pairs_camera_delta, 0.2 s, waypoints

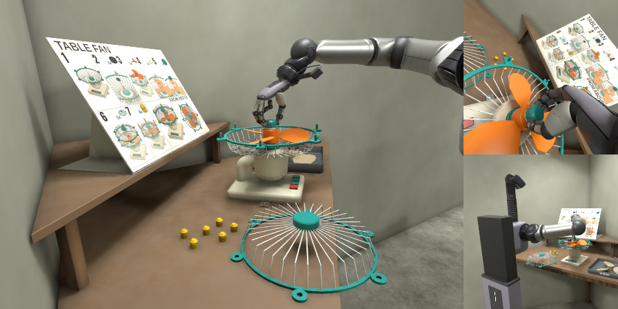R 106 -88 785, 5 96 27, -98 10 -16, 24, tips 11 22 104, 20 57 105, 5 58 105, -8 35 47. Base. Camera 1096, -4 -96 -27

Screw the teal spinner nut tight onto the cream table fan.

position x=+0 y=-1 z=+0 rotation rx=+0.9 ry=+20.2 rz=+5.7 grip=-15 thumb thumb_x=+5 thumb_y=+32 thumb_z=-14 index index_x=-2 index_y=-16 index_z=-5 middle middle_x=-1 middle_y=-16 middle_z=-6 ring ring_x=+0 ring_y=+0 ring_z=+0 | base forward=+0 left=+0 turn_left=+0.0
